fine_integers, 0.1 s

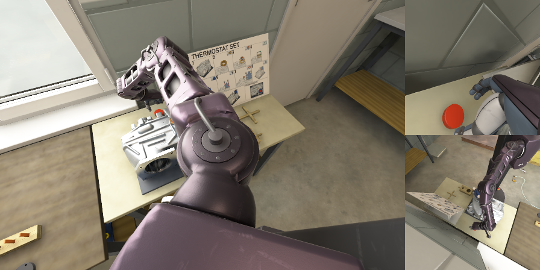R 425 -550 776, 0 0 -100, -40 -92 0, 59, tips 12 4 104, 20 75 105, 6 74 105, -8 34 55, -18 33 50. Base. Head -76 57. Camera 68 -72 1351, 13 -53 -84, -97 -25 0
42457,-55029,77580,30756,-6389,65,5866,1247,360,10433,2007,7521,10506,563,7449,10506,-840,3358,5547,-1755,3324,5037,0,0,0,-13230,9871

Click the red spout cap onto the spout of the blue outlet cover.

42390,-55366,76080,30488,-7593,48,5834,1252,343,10428,1997,7507,10481,560,7466,10508,-879,3371,5589,-1812,3279,5004,4,10,2,-13201,9871
